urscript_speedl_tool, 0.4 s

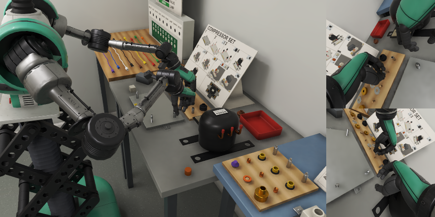R 63 605 915, 0 100 0, 58 0 82, 21, tips 15 29 124, 24 65 125, 6 65 125, -10 40 66, -21 39 60. L 97 618 1056, 0 100 1, -97 0 25, 1, tips 15 -37 124, 24 -56 125, 6 -51 123, -10 -40 63, -21 -39 57. Base. Camera 1485, 0 55 84, 100 1 0

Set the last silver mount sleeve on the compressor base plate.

speedl(in_tool([-0.004, 0.071, -0.001, 0.00, 0.01, 0.65]), a=5) # right
rq_move(194) # right
set_thumb([0.000, 0.000, 0.000]) # right
set_index([0.000, 0.000, 0.000]) # right
set_middle([0.000, 0.000, 0.000]) # right
set_ring([0.000, 0.000, 0.000]) # right
set_little([0.000, 0.000, 0.000]) # right
speedl(in_tool([-0.087, 0.163, -0.032, 0.00, 0.00, 0.00]), a=5) # left
rq_move(255) # left
set_thumb([0.000, -0.007, -0.003]) # left
set_index([-0.002, 0.008, -0.001]) # left
set_middle([-0.001, 0.001, 0.003]) # left
set_ring([0.000, 0.000, -0.011]) # left
set_little([-0.001, 0.001, -0.004]) # left
set_base([0.000, 0.000, 0.000])
